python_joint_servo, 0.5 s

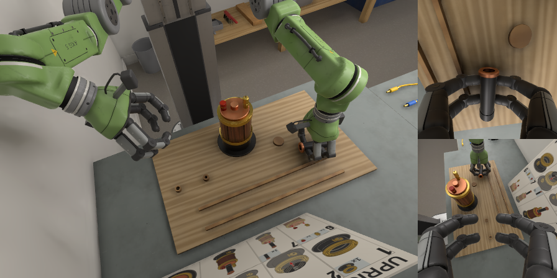R joints 17 2 79 31 95 -141 65, 571 -186 257, 13 60 -79, 98 -21 1, 27, tips 19 -21 130, 18 22 131, -18 21 130, -18 -21 130. L joints -2 23 33 31 33 -105 23, 613 180 17, 0 0 -100, -98 22 0, 19, tips 18 19 129, 18 -16 129, -18 -17 130, -18 18 130. Torso joints 802. Base. Camera 880 -155 620, -58 10 -81, 35 93 -13
right.servo_j([0.296, 0.034, 1.372, 0.545, 1.663, -2.462, 1.129])
right.gripper.move(0.027)
right.move_thumb(0.019, -0.021, 0.130)
right.move_index(0.018, 0.022, 0.131)
right.move_middle(-0.018, 0.021, 0.130)
right.move_ring(-0.018, -0.021, 0.130)
left.servo_j([-0.032, 0.406, 0.577, 0.541, 0.581, -1.839, 0.396])
left.gripper.move(0.019)
left.move_thumb(0.018, 0.019, 0.129)
left.move_index(0.018, -0.016, 0.129)
left.move_middle(-0.018, -0.017, 0.130)
left.move_ring(-0.018, 0.018, 0.130)
torso.move(0.802)
base.move(0.000, 0.000, 0.000)

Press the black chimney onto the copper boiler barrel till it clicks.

right.move_thumb(0.019, -0.022, 0.130)
right.move_index(0.018, 0.021, 0.131)
right.move_middle(-0.018, 0.020, 0.131)
right.move_ring(-0.018, -0.020, 0.131)
left.servo_j([-0.031, 0.324, 0.858, 0.541, 0.734, -2.129, 0.579])
left.gripper.move(0.004)
left.move_thumb(0.018, 0.004, 0.120)
left.move_index(0.018, 0.008, 0.115)
left.move_middle(-0.018, 0.009, 0.114)
left.move_ring(-0.018, -0.008, 0.113)
